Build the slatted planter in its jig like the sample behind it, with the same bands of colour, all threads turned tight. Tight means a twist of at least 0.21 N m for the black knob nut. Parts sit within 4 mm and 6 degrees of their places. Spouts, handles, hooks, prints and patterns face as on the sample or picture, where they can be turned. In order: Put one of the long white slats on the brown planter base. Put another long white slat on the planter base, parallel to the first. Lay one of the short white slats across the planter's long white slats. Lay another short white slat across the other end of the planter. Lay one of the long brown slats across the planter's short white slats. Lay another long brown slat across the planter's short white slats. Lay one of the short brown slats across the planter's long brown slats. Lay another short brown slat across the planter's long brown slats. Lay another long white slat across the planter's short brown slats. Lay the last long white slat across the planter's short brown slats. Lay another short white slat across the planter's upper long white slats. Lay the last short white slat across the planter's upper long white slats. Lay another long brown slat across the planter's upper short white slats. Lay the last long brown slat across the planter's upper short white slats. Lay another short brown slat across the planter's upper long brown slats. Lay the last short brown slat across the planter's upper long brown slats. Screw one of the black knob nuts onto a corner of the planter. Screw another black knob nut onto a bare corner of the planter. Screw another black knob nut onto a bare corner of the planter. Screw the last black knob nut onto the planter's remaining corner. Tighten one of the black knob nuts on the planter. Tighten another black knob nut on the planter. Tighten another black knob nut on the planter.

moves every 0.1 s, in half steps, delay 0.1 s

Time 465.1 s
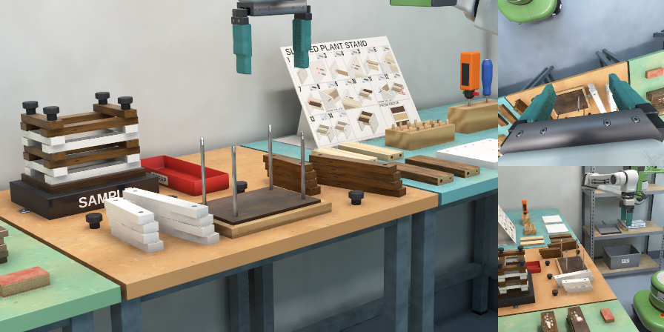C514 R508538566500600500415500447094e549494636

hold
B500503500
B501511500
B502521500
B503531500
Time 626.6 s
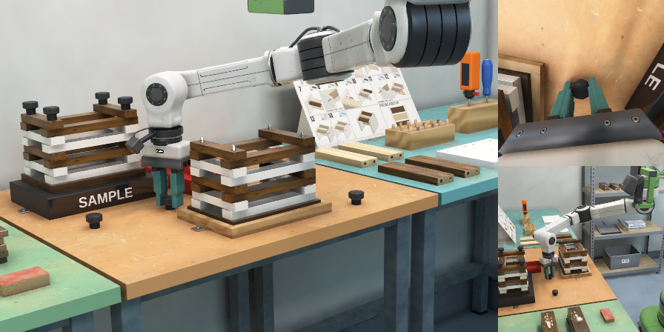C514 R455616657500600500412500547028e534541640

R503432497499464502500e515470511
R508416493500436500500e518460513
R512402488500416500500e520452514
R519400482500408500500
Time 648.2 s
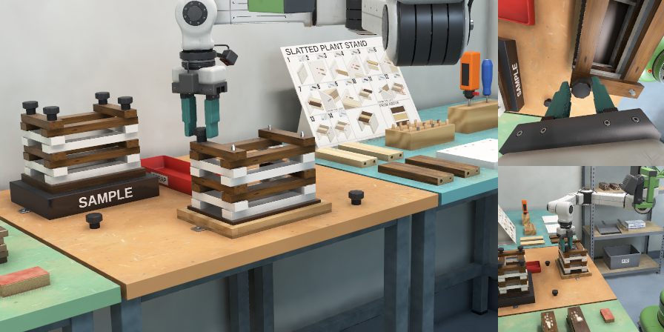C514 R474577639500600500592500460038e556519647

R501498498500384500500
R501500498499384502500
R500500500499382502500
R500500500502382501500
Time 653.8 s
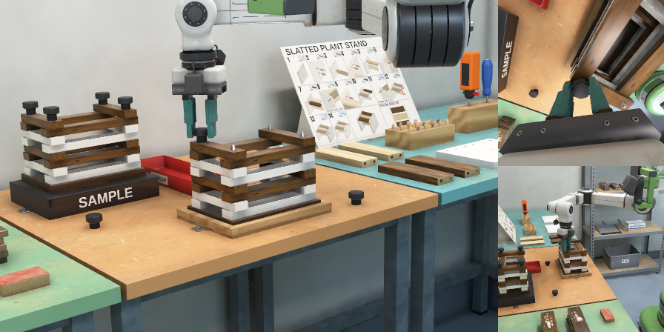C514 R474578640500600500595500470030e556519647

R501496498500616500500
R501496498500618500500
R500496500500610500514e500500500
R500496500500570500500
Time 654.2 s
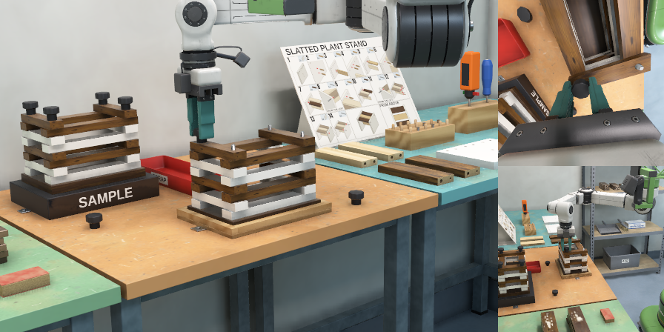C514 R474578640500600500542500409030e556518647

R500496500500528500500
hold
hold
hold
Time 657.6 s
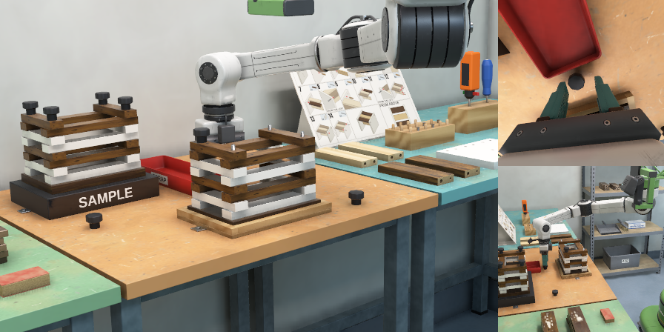C514 R480611680500600500589500545048e555537646

R495534497
R498524499500498500460
R500510500500498500460
R500502500500500500460
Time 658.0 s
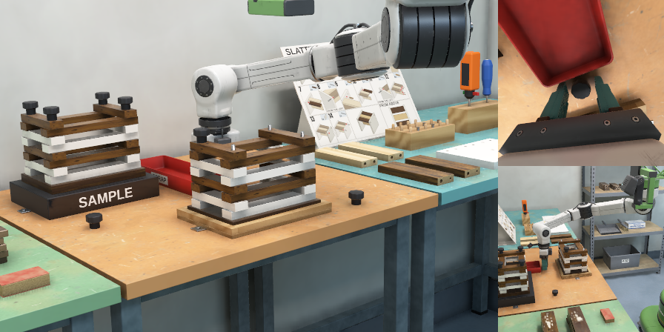C514 R479617680500600500589500545048e551541645

R500498500500500500460
R500498500500500500463
hold
hold
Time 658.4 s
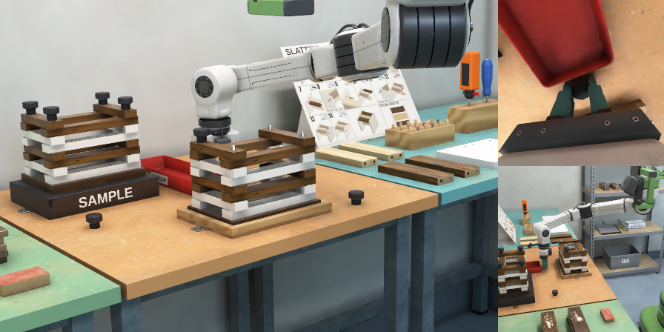C514 R479617680500600500589500545028e551541644

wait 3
R500480500500494500500
R501462498500484500500
R503446499500456500500
R503444499500428500500
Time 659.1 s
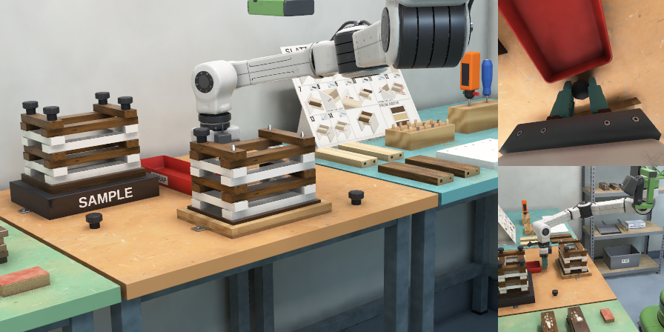C514 R479613680500600500587500550028e552539645

R503444497500412500500
R506446496500408500500
R509446495500406500500
R511446494500406500500
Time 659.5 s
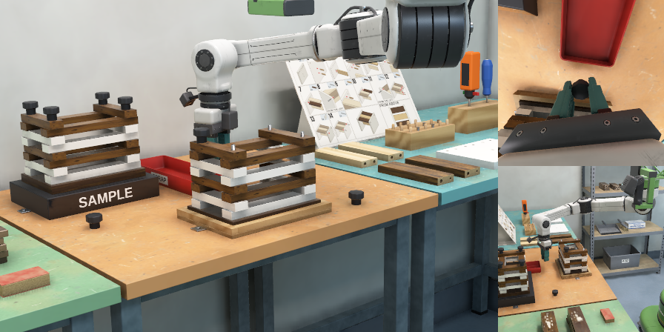C514 R480602679500600500546500589028e554532646

R511448494500404500500
R516450494500404500500e521478503
R519450491498406499500e522480501
R520452490498406499500e523480502
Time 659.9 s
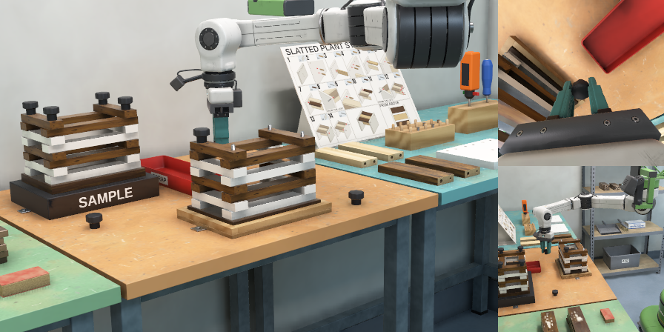C514 R482591678500600501479499598028e559526647

R523454489500406500500
R526460486500404500500
R530454487500404500500
R534460485500406500500
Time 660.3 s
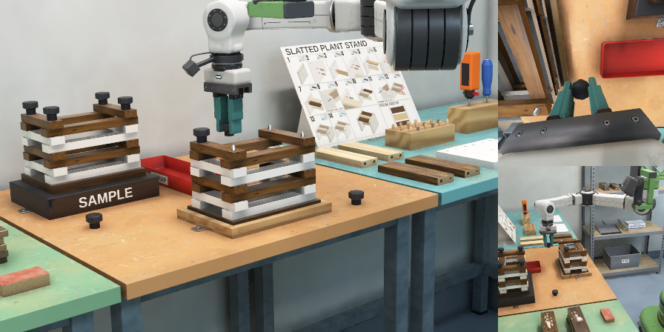C514 R487581676500600500422500563028e565522647

R537466482498406499500
R540470481498406499500
R542476480500404500500
R545482479500404500500
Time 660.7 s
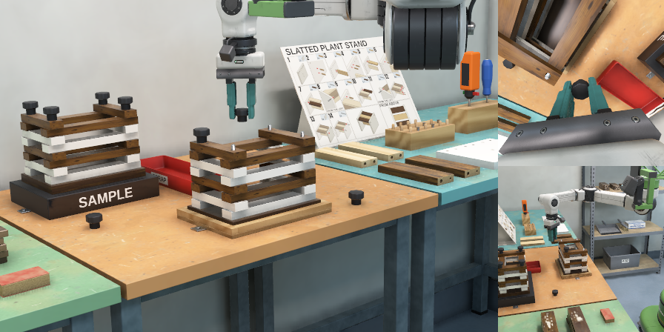C514 R494574672500600500400500500028e573518646

R546490477500406500500
R546498477500412500500
R540510481500436500500
R528518487498462499500
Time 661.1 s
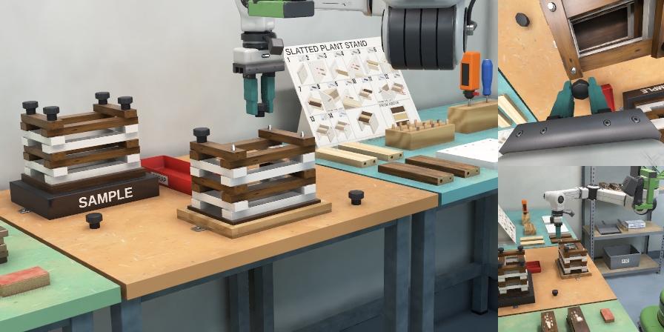C514 R504572668499600500421500438028e583517645

R514514493499484497500
hold
hold
R500506500500500500500
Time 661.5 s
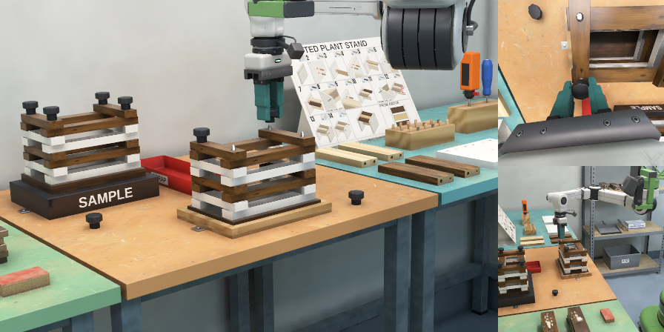C514 R507574666500600500433500426028e587518644

R500510500
R500514500
R498512499502508501500
R498508499502544501500
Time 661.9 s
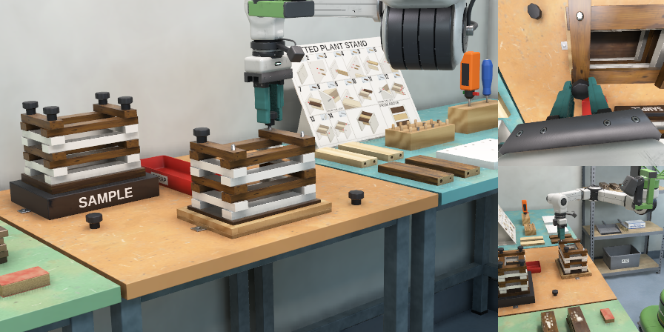C514 R508576666500600500433500426028e587519644

R500502500500586500500
R501500498500608500500e497504501
R501500498500614500500
R501500498500614500500
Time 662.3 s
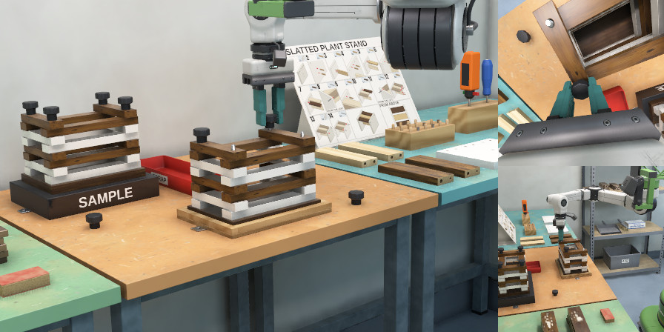C514 R507577666500600500405500467028e587519644

R500500500500614500500
R500500500500614500500
R501500498500614500500
R501500498500614500500
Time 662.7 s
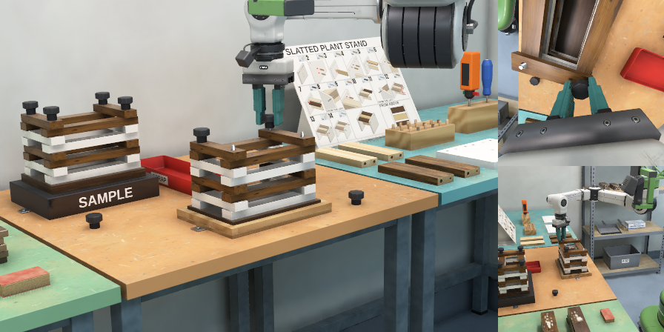C514 R507577666500600500411500546028e587519644

R501500498500614500500
R501500498500614500500e500502500
R501500498500612500500
R501500498500612500500
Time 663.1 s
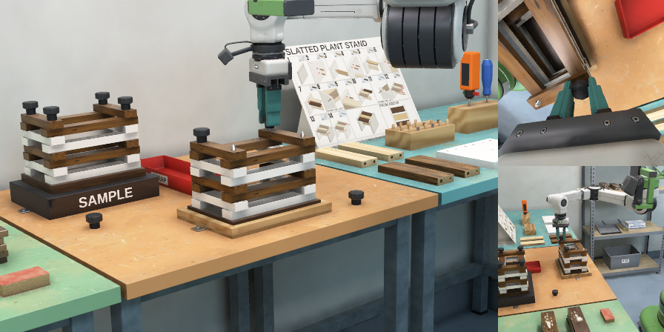C514 R507577666500600500473500596028e587519644

R501500498500614500500
R501500498500614500500
R501500498500614500500e497502501
R501500498500614500500
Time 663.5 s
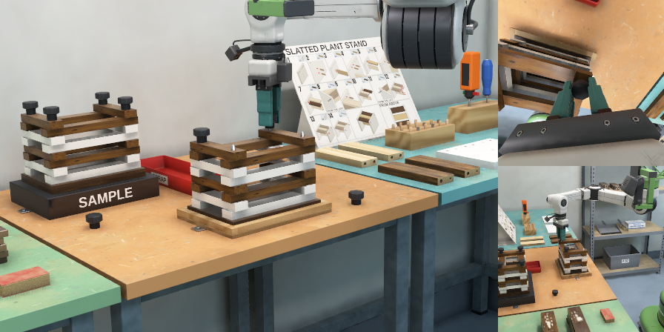C514 R507577666500600500551500586028e587518644

R501500498500614500500
R501500498500614500500
R501498498500614500500
R501498498500614500500
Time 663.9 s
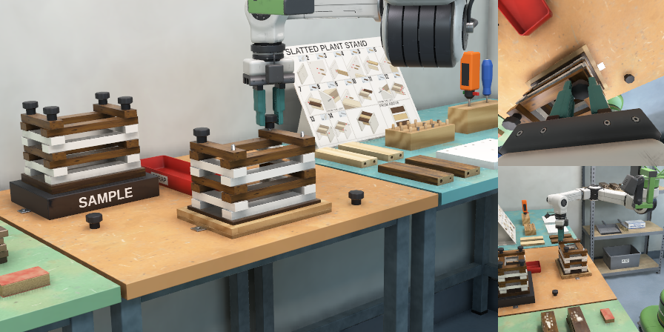C514 R507577666500600500598500522028e587518644

R501498498500614500500
R501498498500614500500
R501498498500614500500e500500500
R501498498500612500500
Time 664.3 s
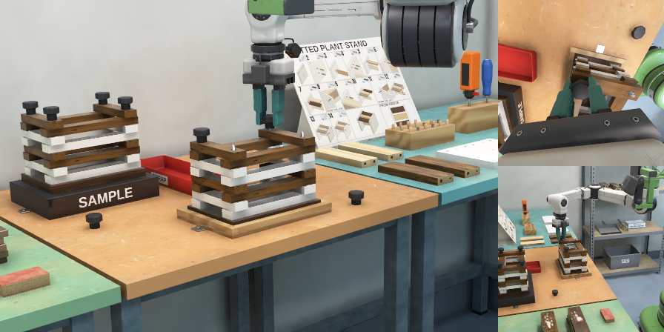C514 R507577666500600500583500444028e587516644

R501498498500612500500
R501498498500614500500
R501498498500608500500
R501498498500570500500
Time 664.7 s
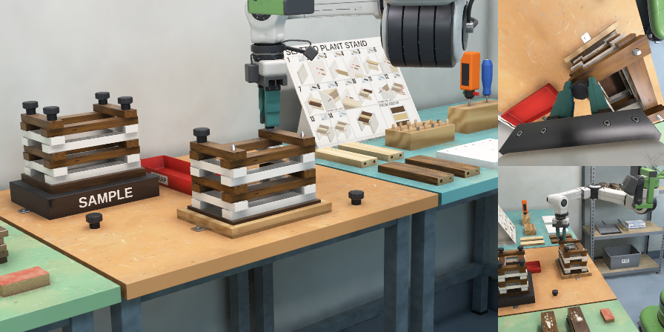C514 R507578666500600500517500401028e587516644

hold
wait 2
R500498500500500500510
hold
hold
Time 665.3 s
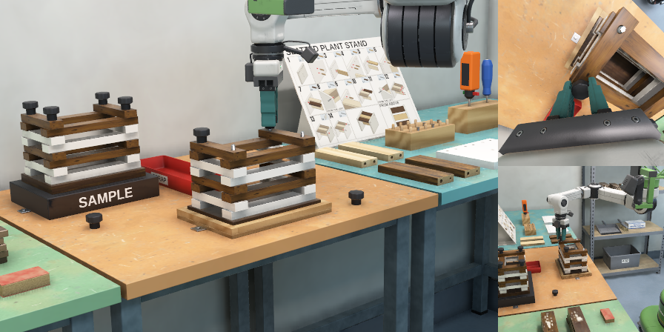C514 R507578666500600500486500401028e587515644

hold
hold
hold
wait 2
R498500499500474500500
